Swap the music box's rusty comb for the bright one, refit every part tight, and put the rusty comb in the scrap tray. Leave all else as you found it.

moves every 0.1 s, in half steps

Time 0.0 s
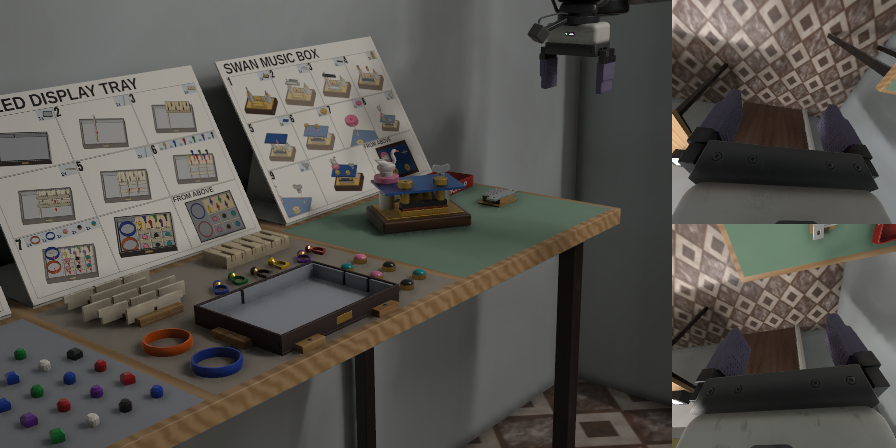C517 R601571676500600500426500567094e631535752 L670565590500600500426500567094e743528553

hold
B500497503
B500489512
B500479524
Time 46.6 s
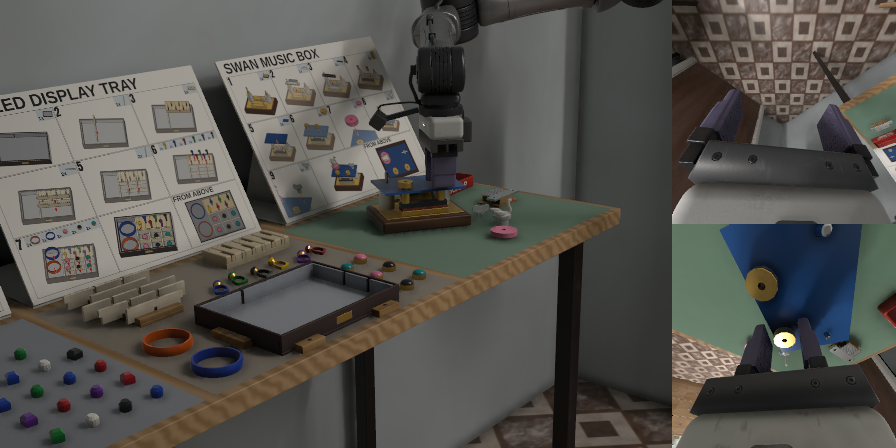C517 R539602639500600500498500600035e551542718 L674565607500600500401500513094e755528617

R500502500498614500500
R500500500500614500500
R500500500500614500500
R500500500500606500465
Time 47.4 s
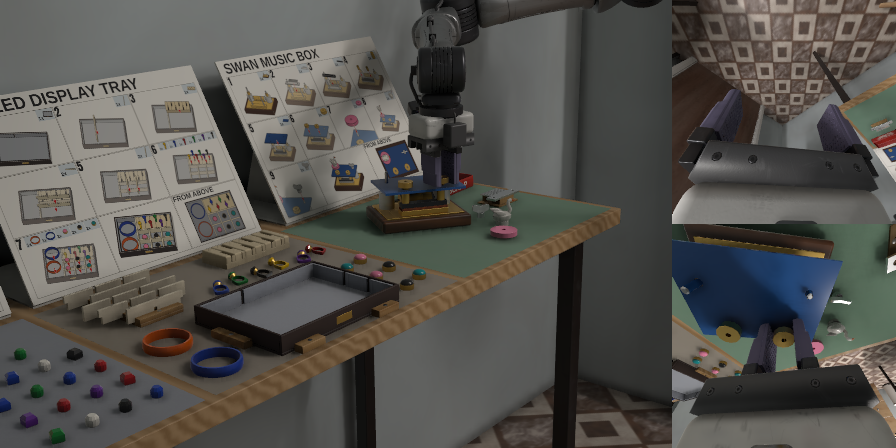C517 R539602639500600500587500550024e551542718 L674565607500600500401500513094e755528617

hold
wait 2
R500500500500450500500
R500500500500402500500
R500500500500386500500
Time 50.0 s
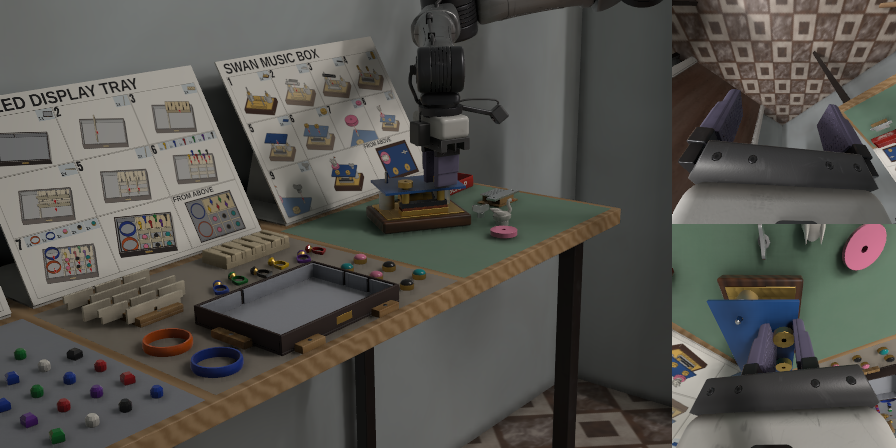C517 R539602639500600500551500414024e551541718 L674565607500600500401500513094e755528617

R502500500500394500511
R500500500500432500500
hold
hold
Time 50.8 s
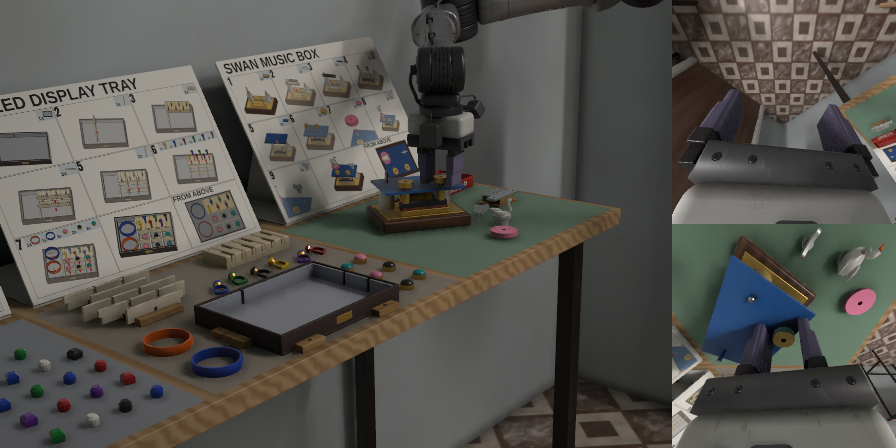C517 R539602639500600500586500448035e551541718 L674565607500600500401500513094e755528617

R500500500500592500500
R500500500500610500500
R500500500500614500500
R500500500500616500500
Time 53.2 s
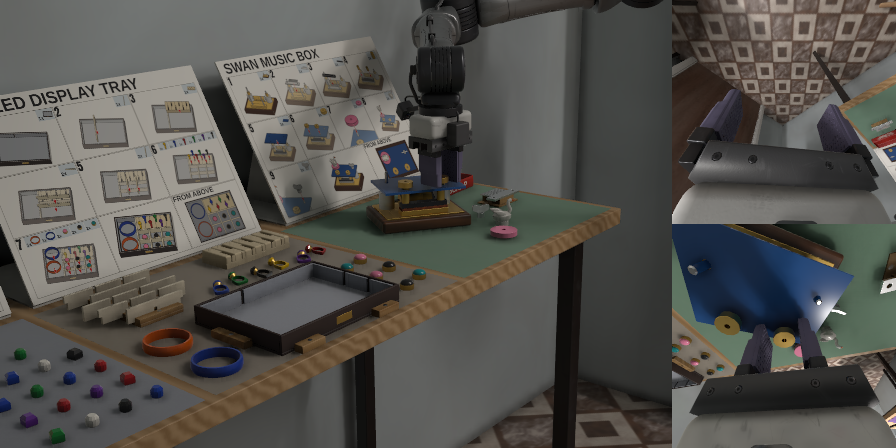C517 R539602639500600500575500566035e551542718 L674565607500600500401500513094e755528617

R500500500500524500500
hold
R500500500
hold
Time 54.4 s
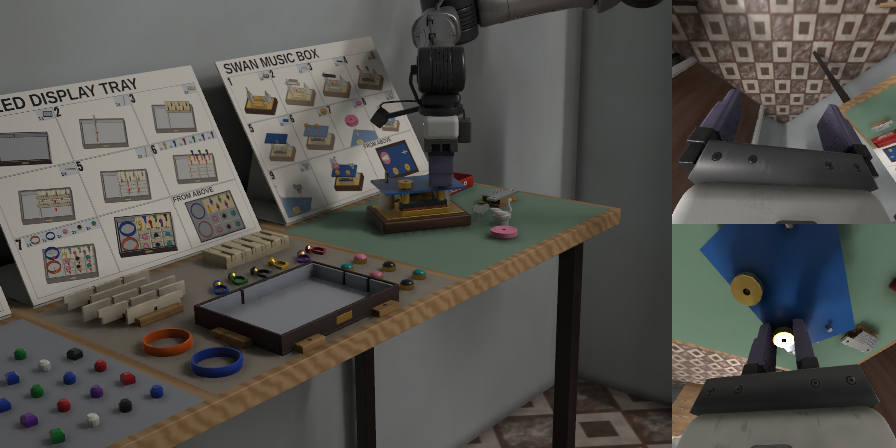C517 R539602639500600500509500600024e551542719 L674565607500600500401500513094e755528617

R500500500500392500500
R500500498500392500500e499494496
R500500498500394500500
R500500498500394500500
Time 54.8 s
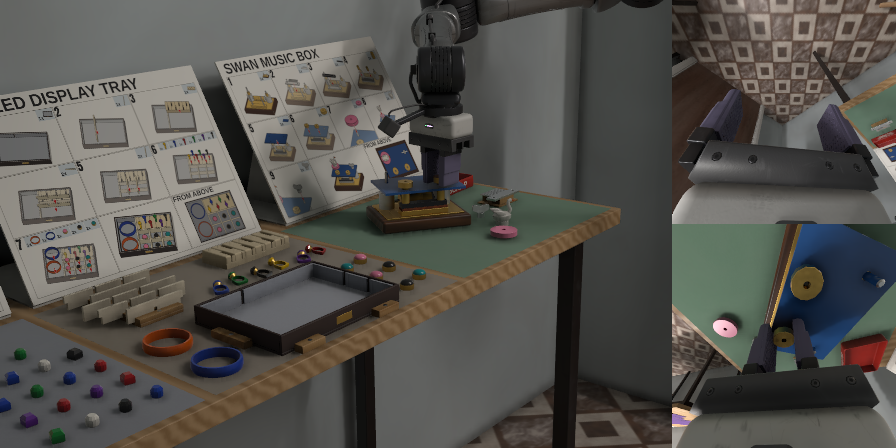C517 R539602639500600500434500575024e551541718 L674565607500600500401500513094e755528617

R500498498500392500500
R500498498500392500500
R500498498500392500500
R500498498500392500500
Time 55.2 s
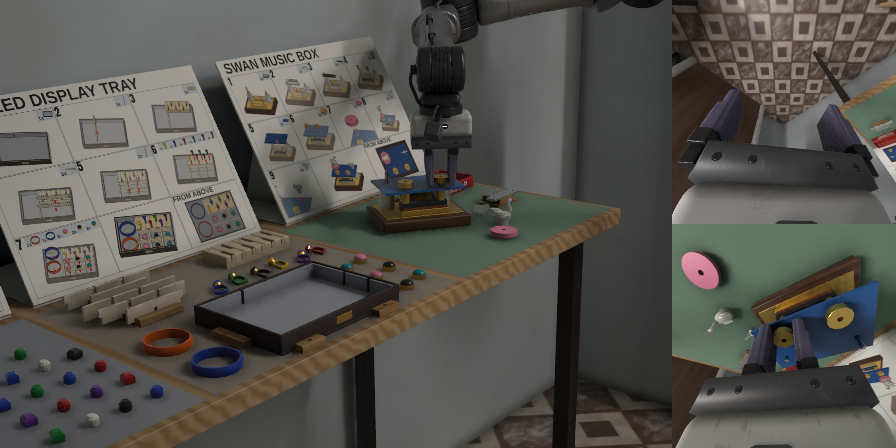C517 R539602639500600500400500492024e551541718 L674565607500600500401500513094e755528617

R500498498500394500500
R500498498500394500500
R500498498500392500500
R500498498500392500500
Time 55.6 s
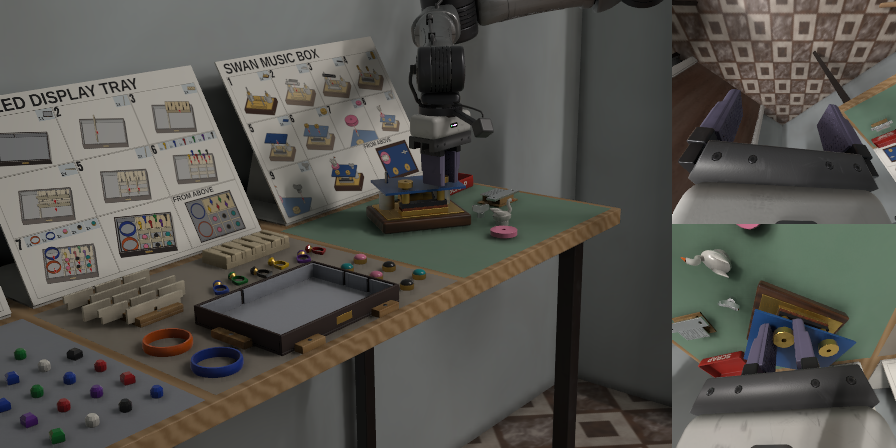C517 R539601639500600500438500422024e551541718 L674565607500600500401500513094e755528617

R502498498500392500500
R502498498500392500500
R502498500500392500500
R502498500500394500500e498490500
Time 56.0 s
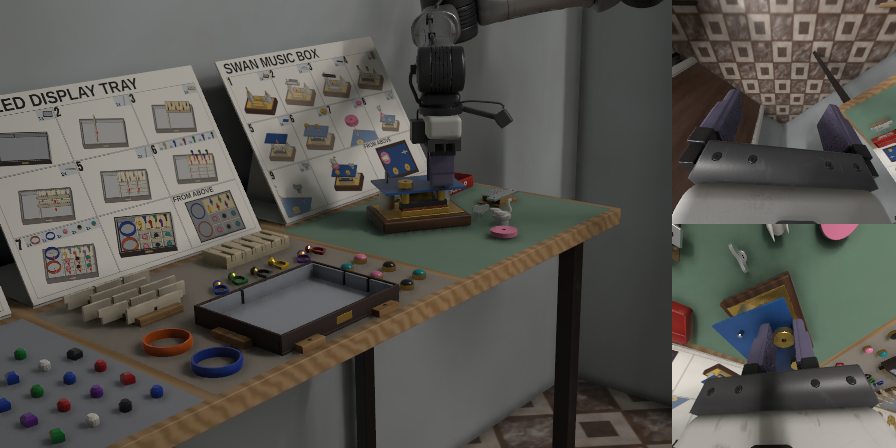C517 R539601639500600500514500401024e551541718 L674565607500600500401500513094e755528617

R500498500500394500500
R500498500500400500500
R500498500500438500500
R500498500500478500500
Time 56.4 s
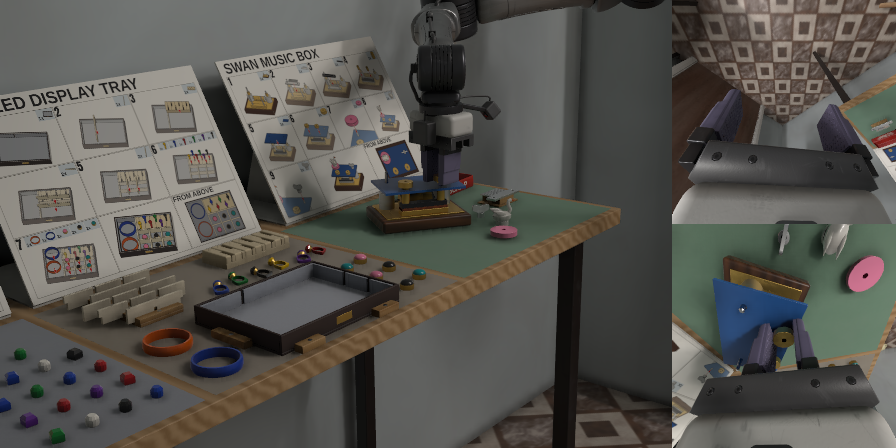C517 R539601639500600500566500425024e551540718 L674565607500600500401500513094e755528617

R500498500
hold
hold
R500484500
R502472502500504500500
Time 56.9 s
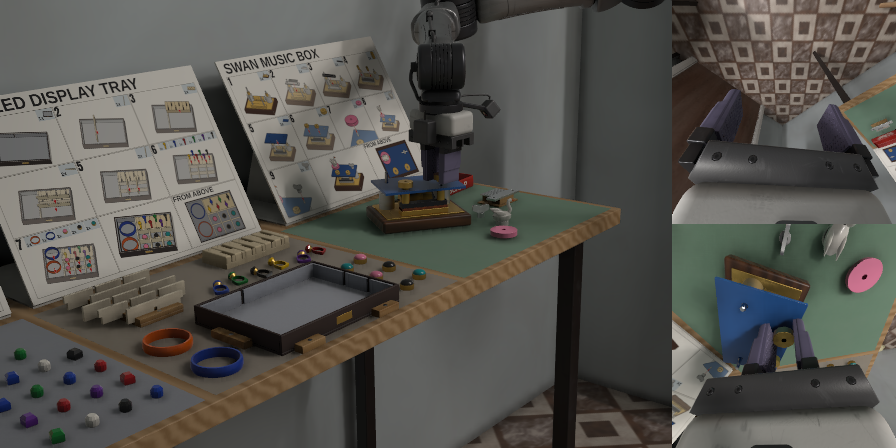C517 R539600639500600500567500425024e551540719 L674565607500600500401500513094e755528617

R513474505500522500500
R527486511502544500500
R538500516502568500500
R547510519500584498500
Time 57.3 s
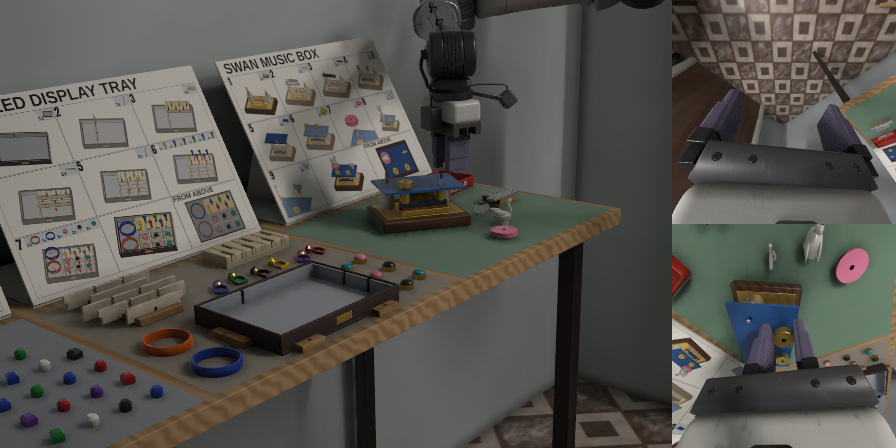C517 R544596641500600500539501408024e550537721 L674565607500600500401500513094e755528617

R554516521500590498500
R554520521500594500500
R556526521500596500500
R554530521500594500500
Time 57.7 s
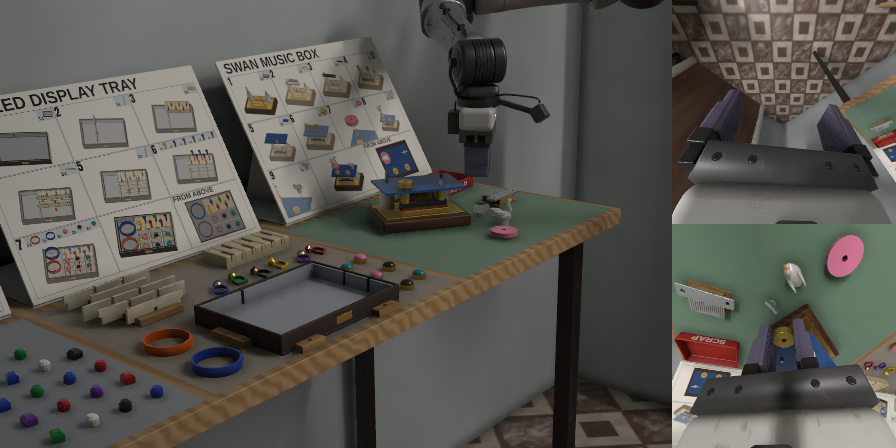C517 R556601645500600500470500404024e550536725 L674565607500600500401500513094e755528617

R552534522500592500500
R551536520500590498500
R549542518500582498500
R542546515500570500500
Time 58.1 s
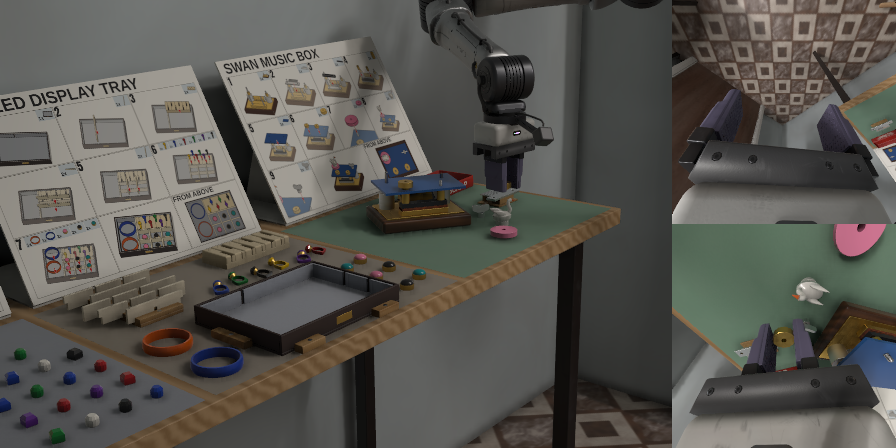C517 R566608649500600500422500438024e550537726 L674565607500600500401500513094e755528617

R527540511500548500500
R513532505500526498500
R505518503
R500506500500502500500
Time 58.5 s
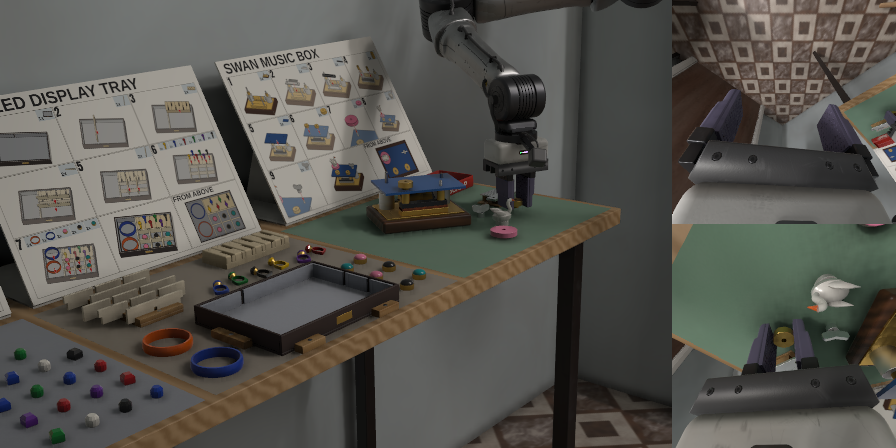C517 R572616651501600500406500465024e550540725 L674565607500600500401500513094e755528617

hold
hold
R500508500
R500516500
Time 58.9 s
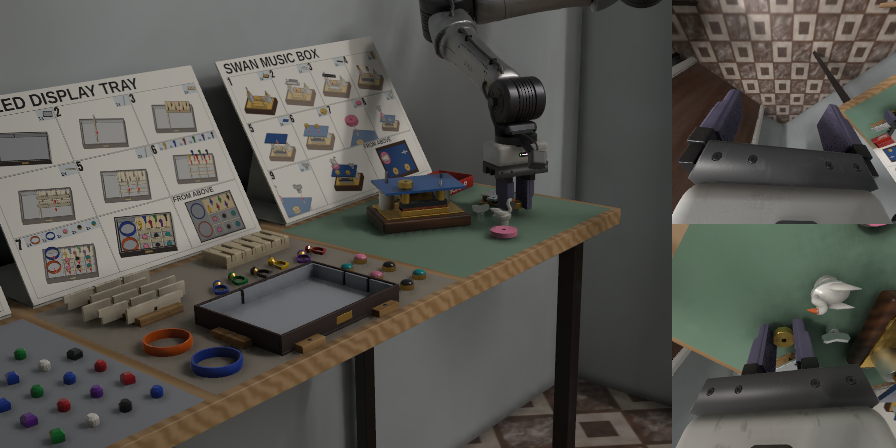C517 R571617651500600500406500465024e550541725 L674565607500600500401500513094e755528617

R500516500
R500510500500500500511
R500506500
hold
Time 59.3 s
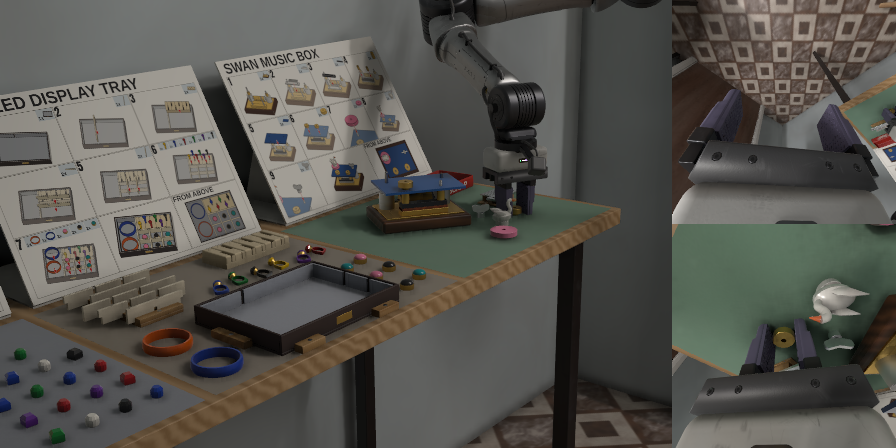C517 R571619651500600500406500465032e551542724 L674565607500600500401500513094e755528617

hold
hold
hold
R500482500
R498464498500504500500
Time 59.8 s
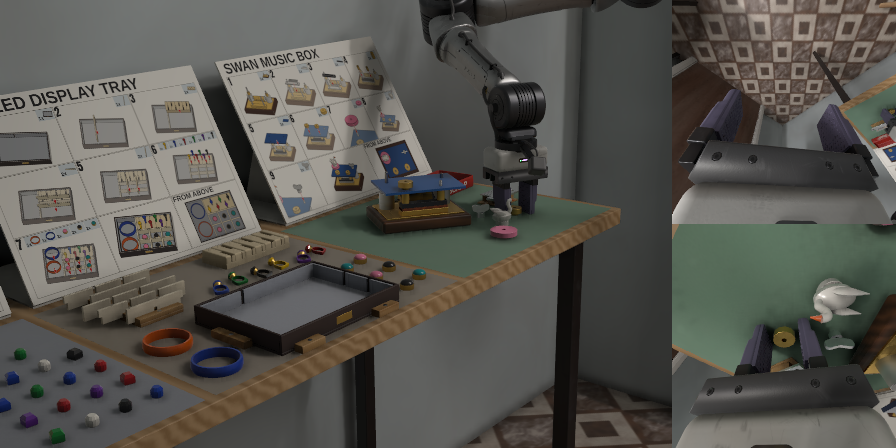C517 R572618651500600500406500465035e551541724 L674565607500600500401500513094e755528617

R489446496500520500500
R478434492500540500500
R465440489500566500500
R456454485500586500500
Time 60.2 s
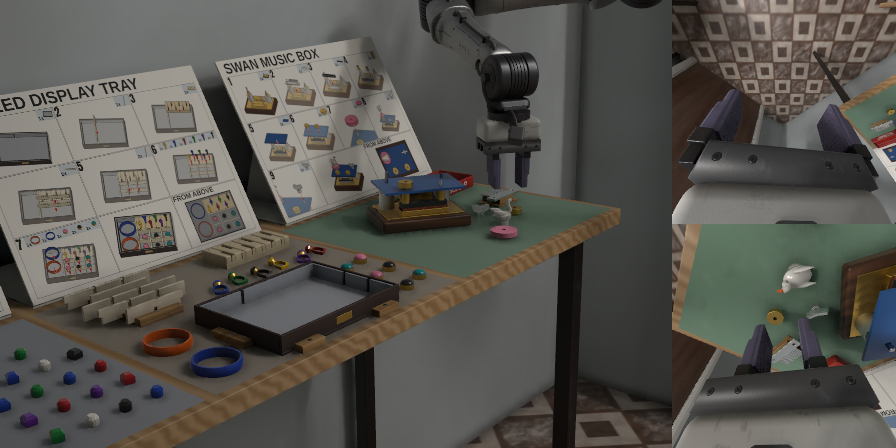C517 R567605650500600500400500495035e550536726 L674565607500600500401500513094e755528617

R453466481500594500500
R452474484502596500500
R452478484500598500500
R451482482500598500500
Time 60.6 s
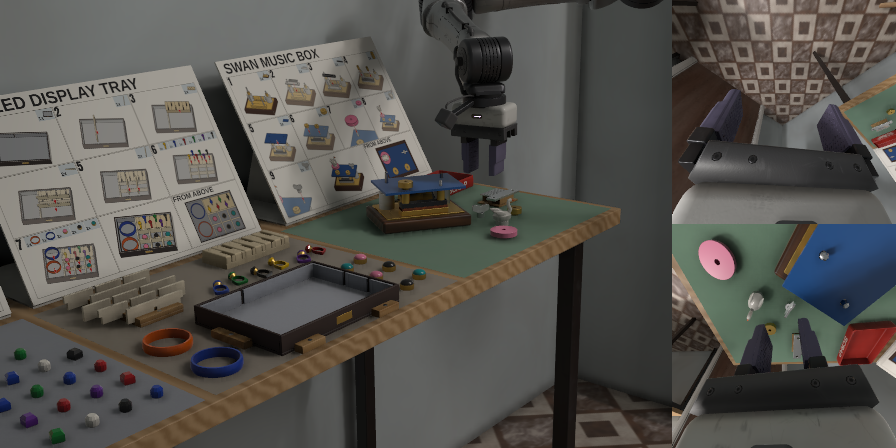C517 R556599646500600500422500563035e550535726 L674565607500600500401500513094e755528617

R451484482500596500500
R452486484500596500500e500500490
R452488484500598500500
R449488482500598502500
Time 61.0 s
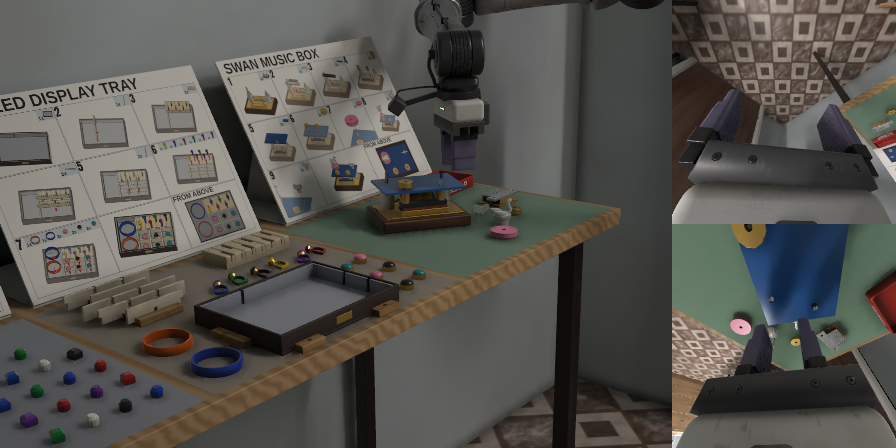C517 R545596642501600500486500599035e550536723 L674565607500600500401500513094e755529617

R452492484500596502500
R453492483500596500500
R452494484500596500500
R451494482500596502500
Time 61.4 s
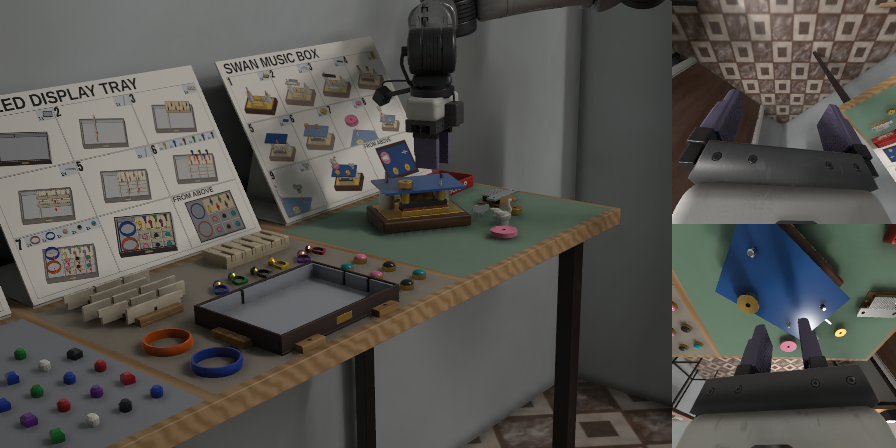C517 R535594639501600500556499583035e551539718 L674565607500600500401500513094e755528617

R455496483500592502500
R460498486500582500500
R469500490498562500500
R478502492500540502500
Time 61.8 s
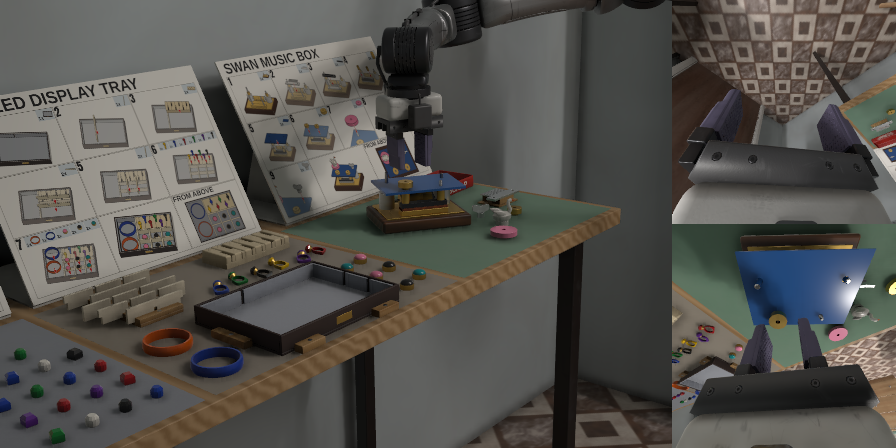C517 R526593636501600500593499536035e552543713 L674565607500600500401500513094e755528617

R489502496500520502500
hold
hold
R500520500
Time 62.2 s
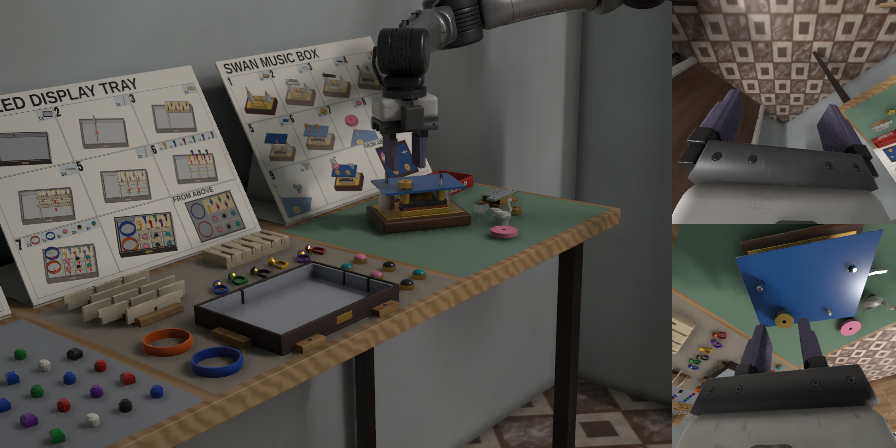C517 R524594635500600500596500527035e552543712 L674565607500600500401500513094e755528617

R500538500
R502536500
R502524500
R500516500
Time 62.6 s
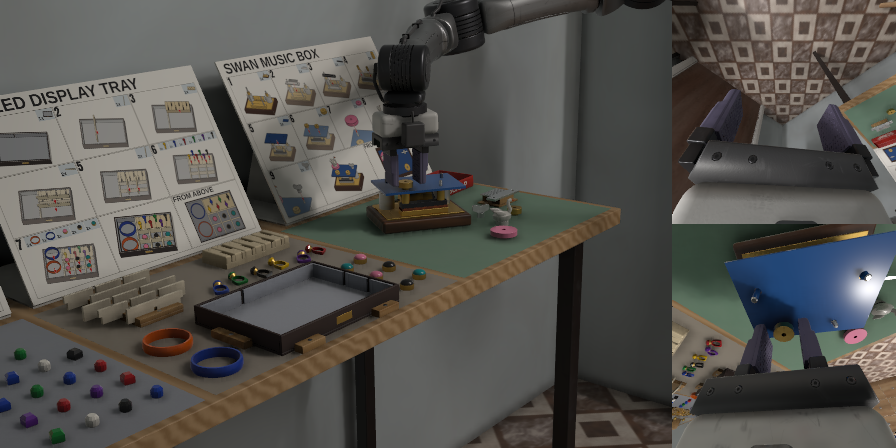C517 R525601635500600500596500527035e553546711 L674565607500600500401500513094e755529617

R500512500
R500508500
hold
hold
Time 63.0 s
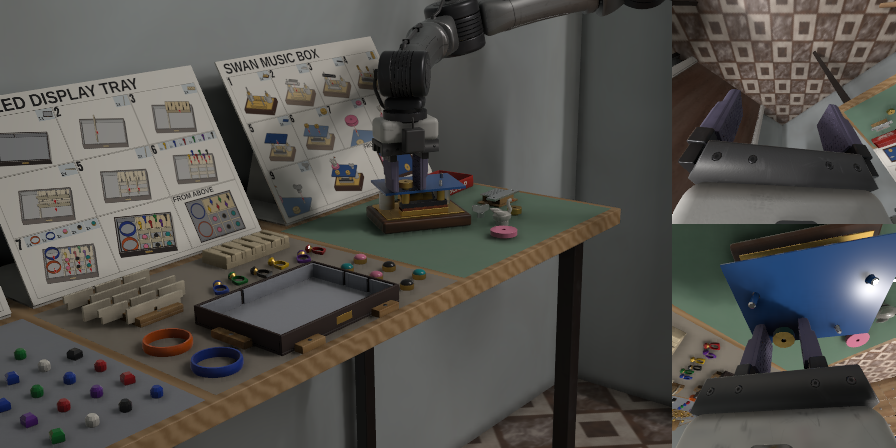C517 R525602635500600500596500527035e553546711 L674565607500600500401500513094e755529617

R500498500500500500465
hold
hold
hold
hold
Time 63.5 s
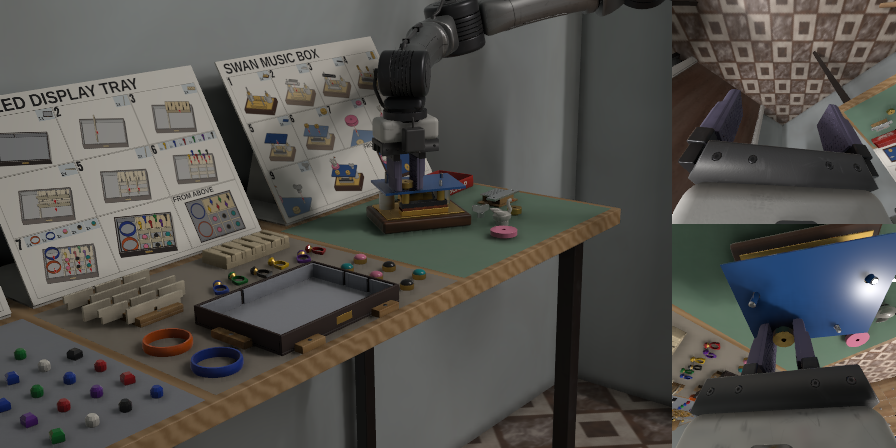C517 R525602635500600500596500527024e553546711 L674565607500600500401500513094e755529617

hold
hold
hold
R500500500500452500500
R500500500500402500500e500494502
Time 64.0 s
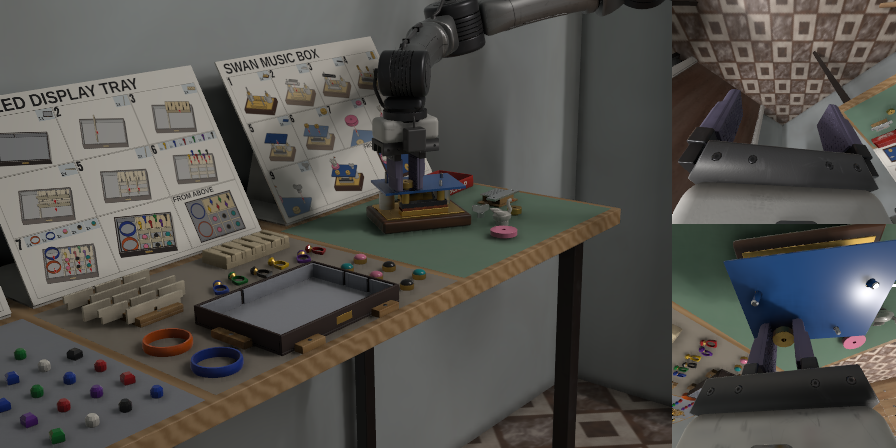C517 R525602635500600500591500541023e553546711 L674565607500600500401500513094e755528617

R500500500500386500500
R498500500500386500500
R498500500500386500500
R498500500500384500500
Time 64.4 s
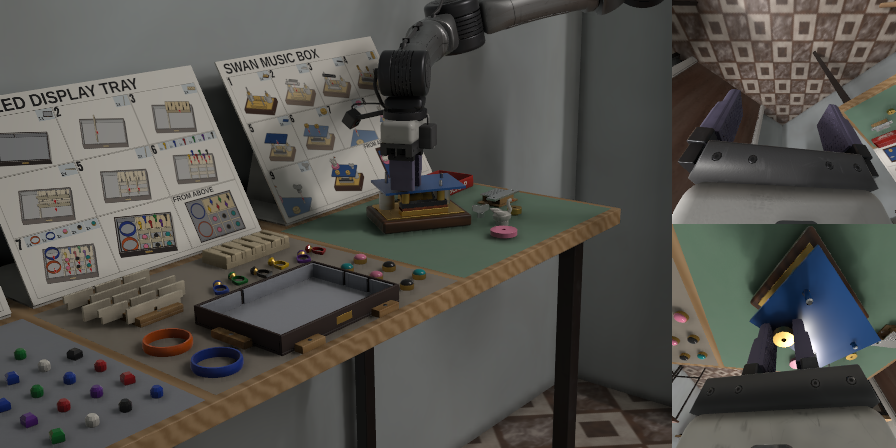C517 R525602635500600500527500596023e553545711 L674565607500600500401500513094e755528617

R498500500500384500500
R498500498500386500500e500494498
R498500498500384500500
R498500498500384500500
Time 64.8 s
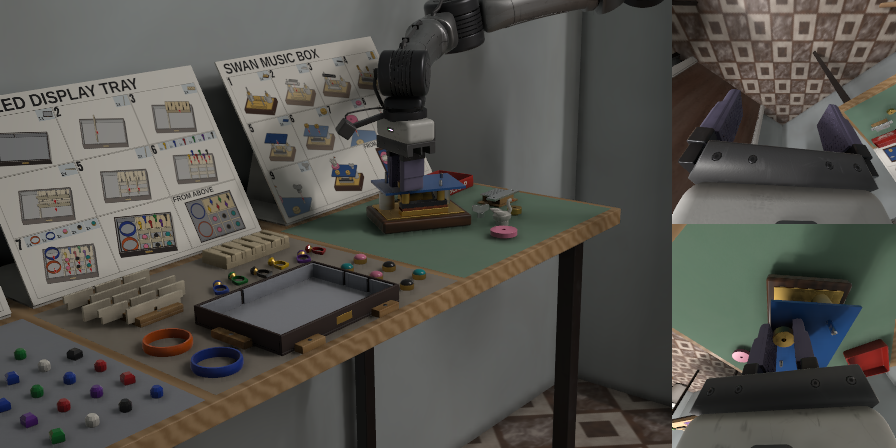C517 R525602635500600500443500582023e552544711 L674565607500600500401500513094e755528617

R500500498500386500500
R500500498500384500500
R500500498500384500500
R500500498500384500500
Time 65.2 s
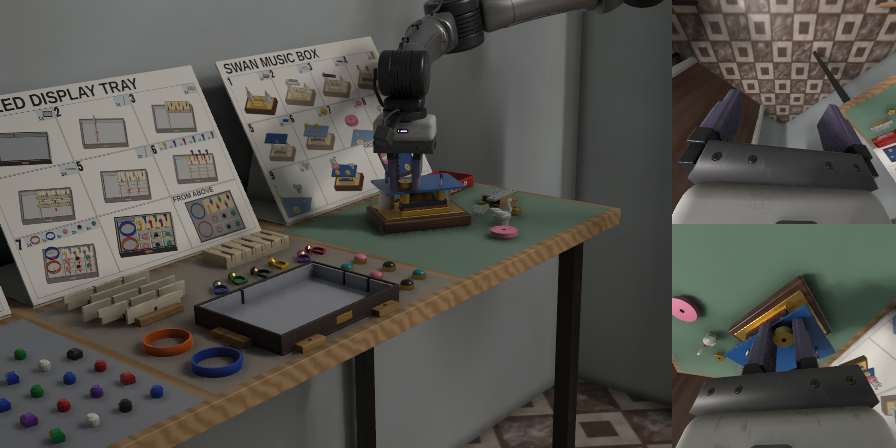C517 R525602636500600500400500509023e552544711 L674565607500600500401500513094e755528617

R500500498500384500500
R500500498500384500500e497490497
R502500498500386500500
R502500498500386500500
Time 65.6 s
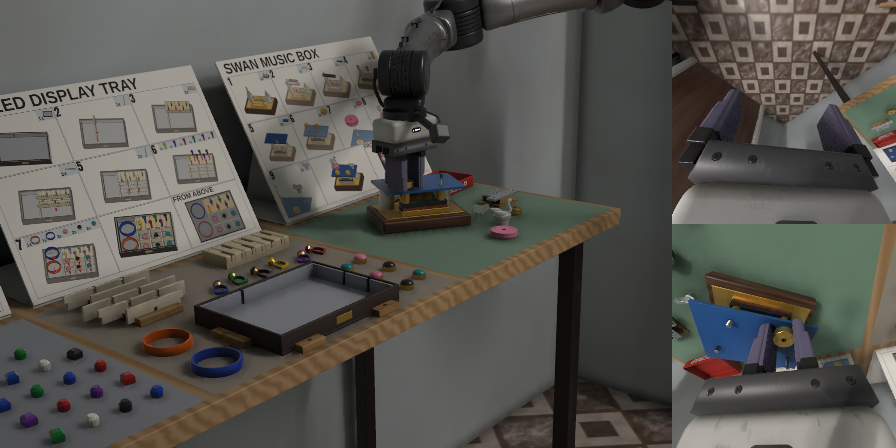C517 R524602635500600500430500429023e552543711 L674565607500600500401500513094e755528617

R502500498500384500500
R502500498500384500500
R502500500500384500500
R502500500500384500500
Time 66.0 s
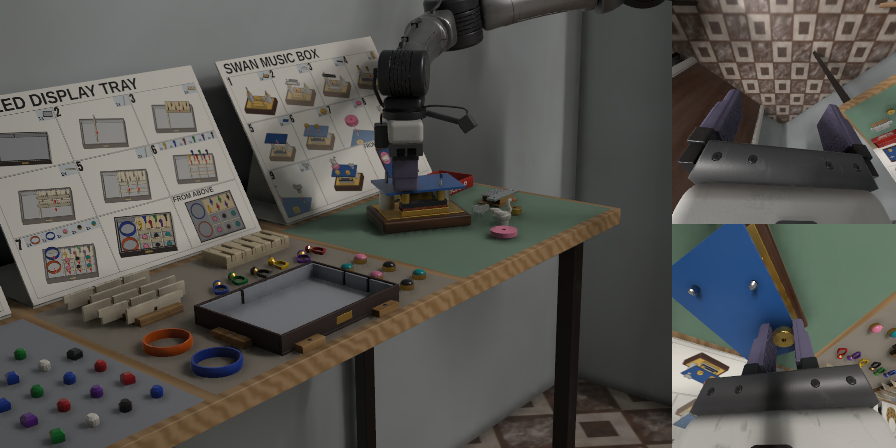C517 R524602635500600500510500401023e552543711 L674565607500600500401500513094e755528617

R502500500500384500500
R502500500500392500512
R502500500500434500500
R502500500500476500500
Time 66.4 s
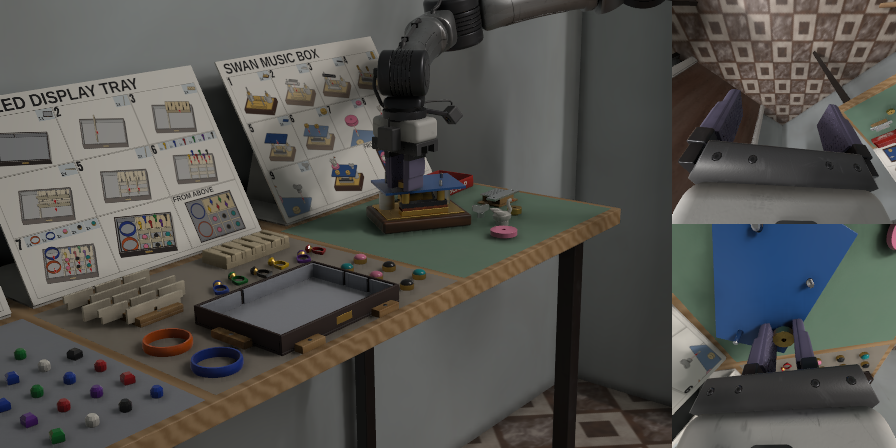C517 R524602635500600500573500432023e552543711 L674565607500600500401500513094e755528617

hold
hold
hold
R498500500500508500500
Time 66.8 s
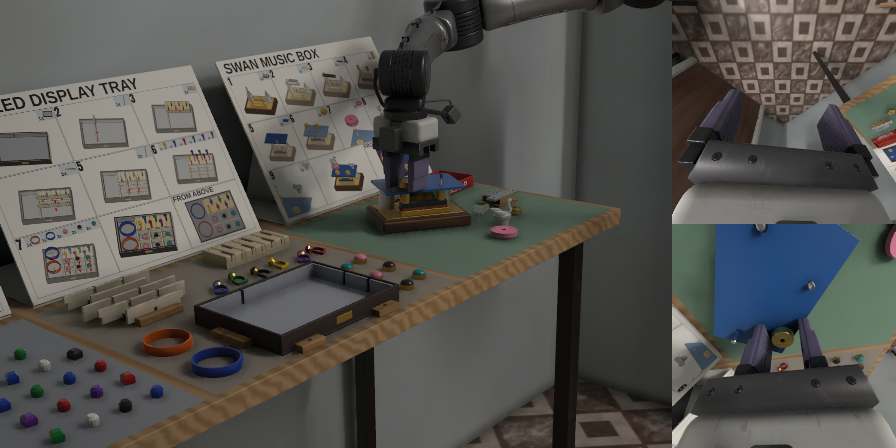C517 R525602635500600500575500433035e552543711 L674565607500600500401500513094e755528617

R498500500500550500500
R500500500502592500500
R500500500502610500500
R500500500500614500500e500496500
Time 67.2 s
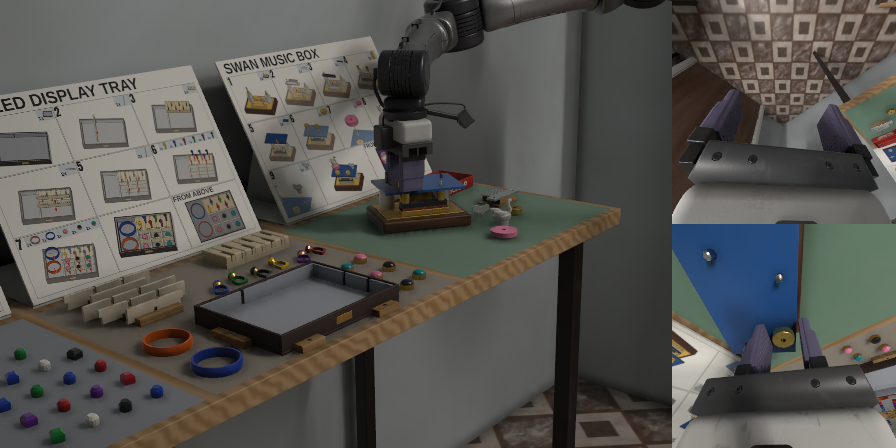C517 R524602635500600501526500403035e552544711 L674565607500600500401500513094e755528617

R500500500500614500500
R500500500500614500500
R500502500500616500500
R500500500500614500500
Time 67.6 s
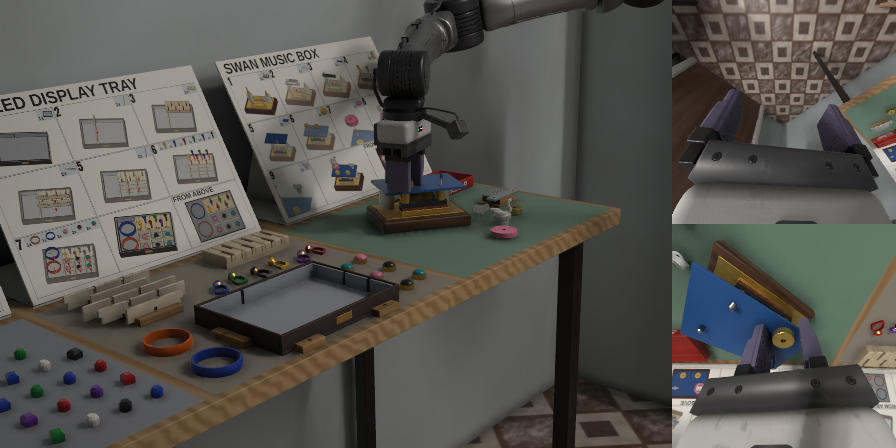C517 R524602635500600500443500418035e552544711 L674565607500600500401500513094e755528617

R500500500500614500500
R500500500500614500500
R500500500500614500500e498494498
R500500500500616500500
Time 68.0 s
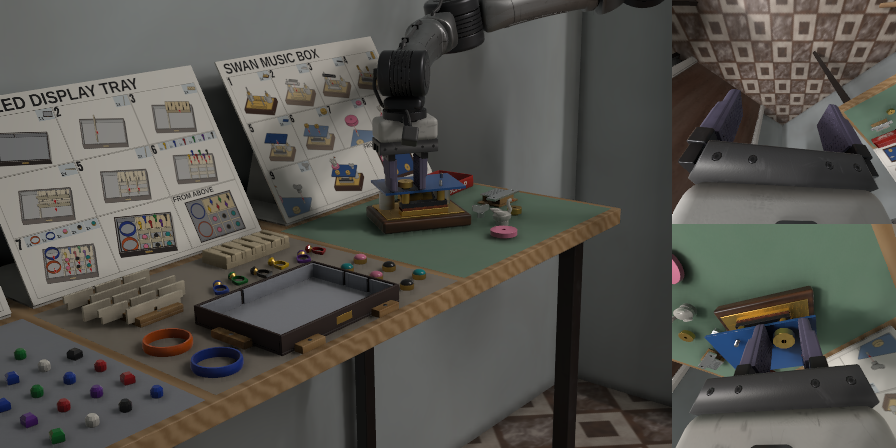C517 R525602635500600500400500491035e552544711 L674565607500600500401500513094e755528617

R500498500500616500500
R500500502500614500500
R502502500500614500500
R500500500500614500500
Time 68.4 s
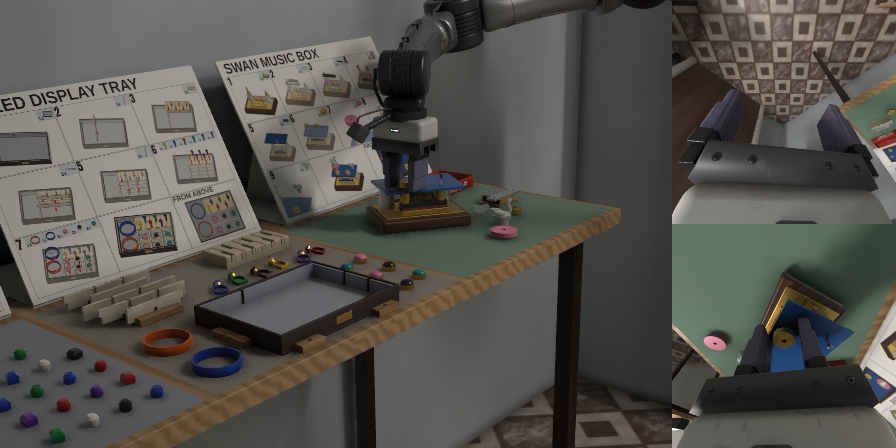C517 R525602635500600500429500571035e552544711 L674565607500600500401500513094e755528617

R500500500500614500500
R500500500500614500500
R500500500500614500500
R500500500500614500500
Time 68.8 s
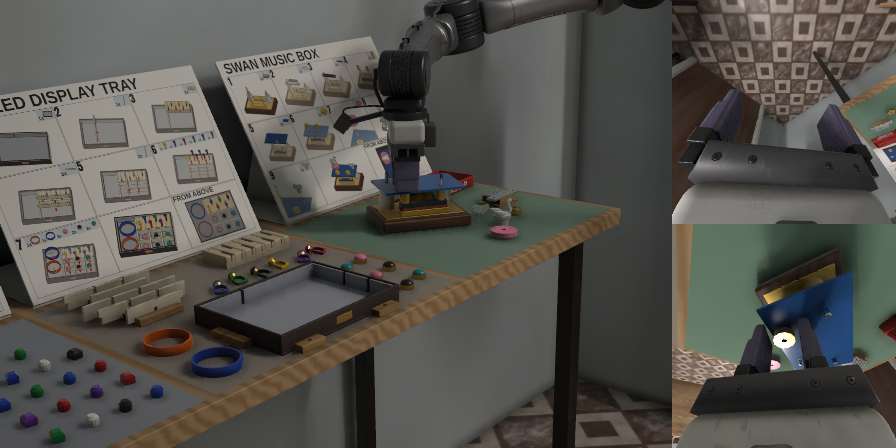C517 R525602635500600500509500600035e553545711 L674565607500600500401500513094e755528617

R500500500500614500500
R500500500500614500500e500496500
R500500500500616500500
R498498500500608500465
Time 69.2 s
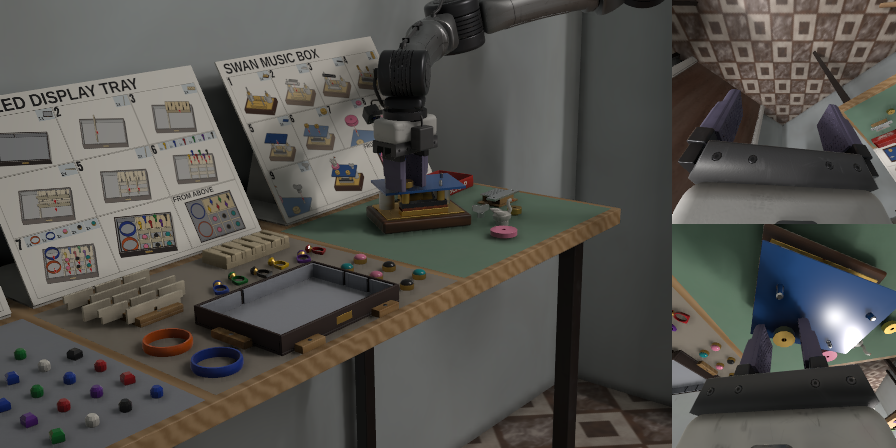C517 R525602635500600500582500557035e553545711 L674565607500600500401500513094e755528617

R500500500500566500500
hold
R500500500
R500500500500500500500
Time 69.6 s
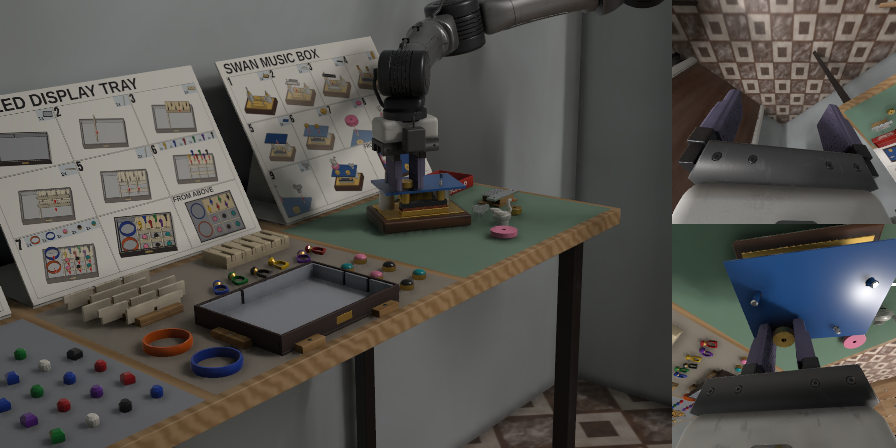C517 R525602635500600500595500531025e553546711 L674565607500600500401500513094e755528617

hold
hold
hold
R500500500500452500500
R500500500500404500500
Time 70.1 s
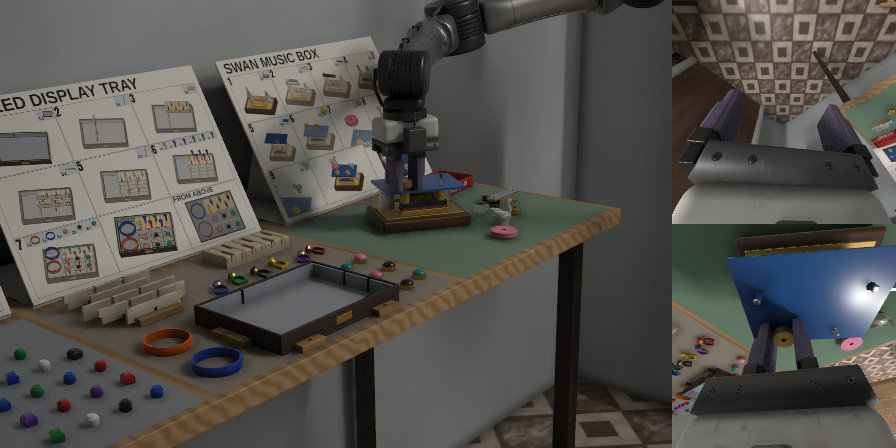C517 R525602635500600500590500544023e553546711 L674565607500600500401500513094e755528617

R500500500500386500500
R498500500500386500500
R498500500500386500500
R498500500500386500500
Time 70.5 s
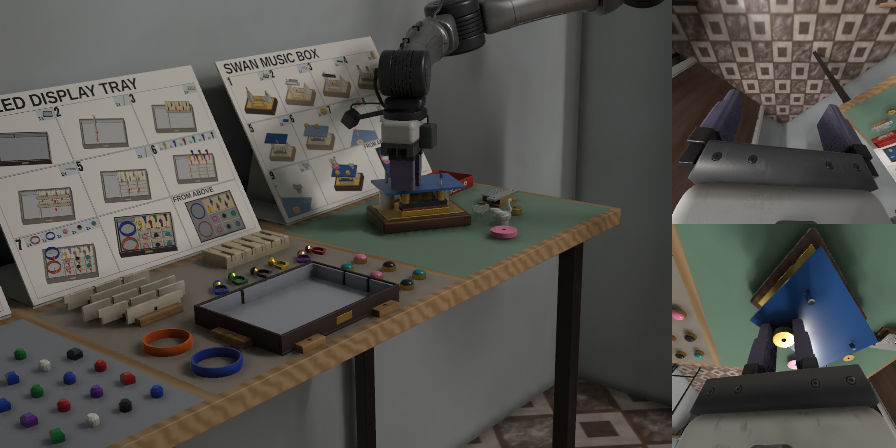C517 R525602635500600500524500597023e553546711 L674565607500600500401500513094e755528617

R498500500500386500500e498492500
R498500498500386500500
R498500498500384500500
R498500498500384500500
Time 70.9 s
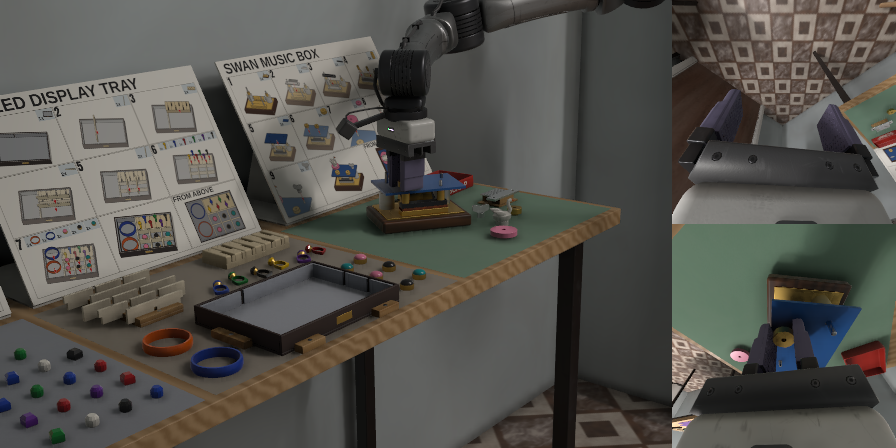C517 R525602635500600500441500581023e552544711 L674565607500600500401500513094e755528617

R500500498500386500500
R500500498500386500500
R500500498500384500500
R500500498500384500500
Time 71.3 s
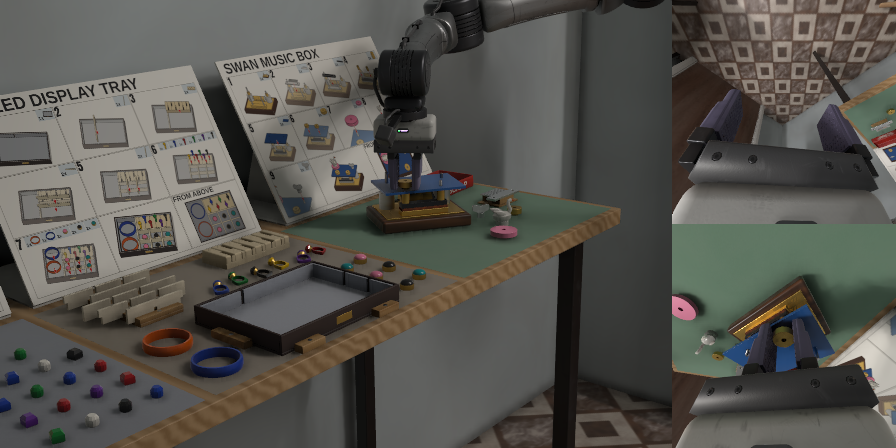C517 R525602636500600500400500506023e552544711 L674565607500600500401500513094e755528617

R500500498500386498500
R500500498500386500500e500494500
R502500498500386500500
R502500498500386500500
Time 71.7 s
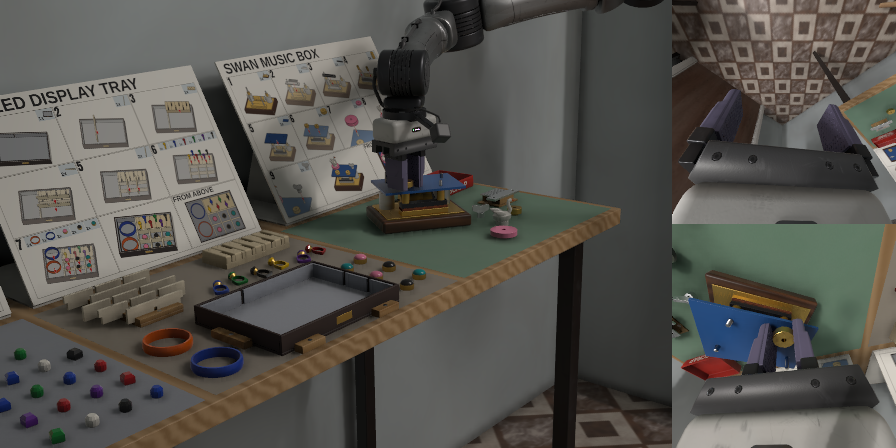C517 R524602635500600500431500428023e552544711 L674565607500600500401500513094e755528617

R502500498500386500500
R502500498500384500500
R502500500500384500500
R502500500500386500500
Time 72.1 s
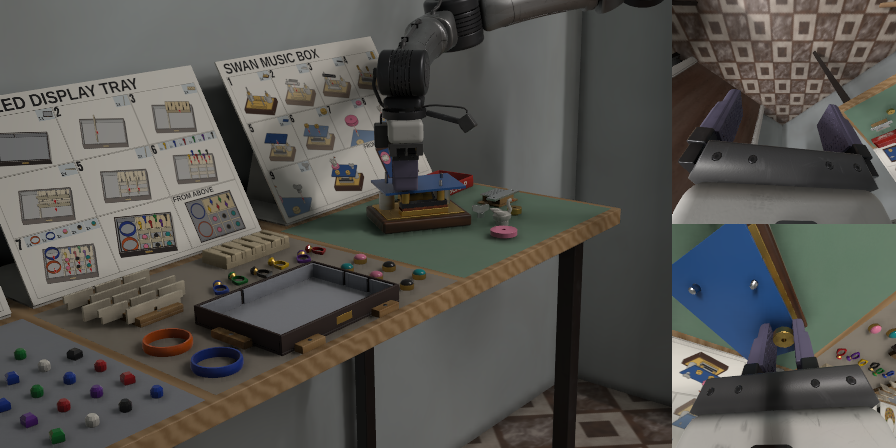C517 R524602635500600500511500401023e552544711 L674565607500600500401500513094e755528617

R502500500500386500500
R502500500500392500512e498492498
R502500500500434500500
R502500500500476500500
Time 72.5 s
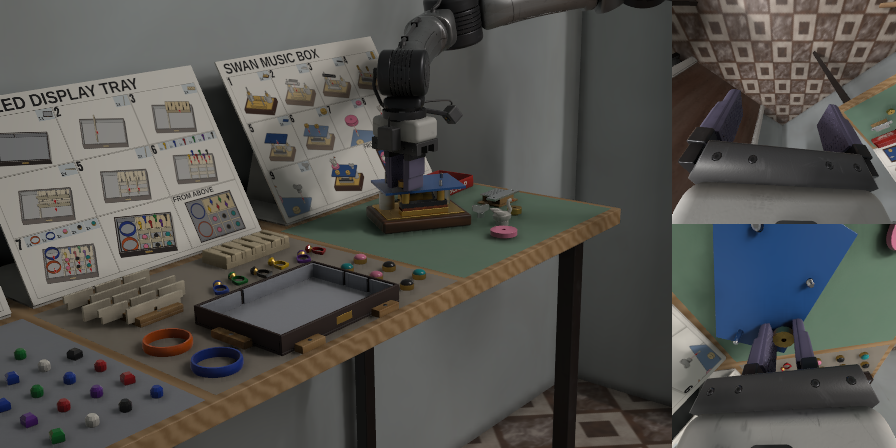C517 R524602635500600500572500430023e552543711 L674565607500600500401500513094e755528617

hold
hold
hold
R498500500500510500500
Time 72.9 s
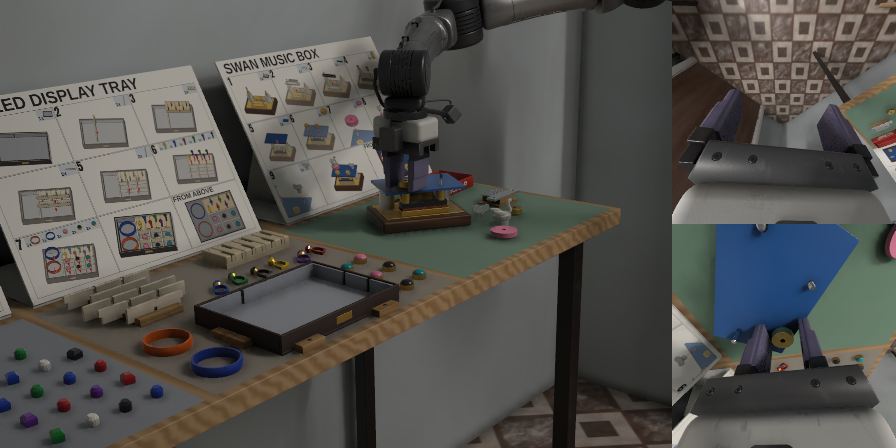C517 R525602635500600500575500434035e552543711 L674565607500600500401500513094e755528617

R498500500500550500500
R500500500500592500500
R500500500500610500500
R500500500500614500500
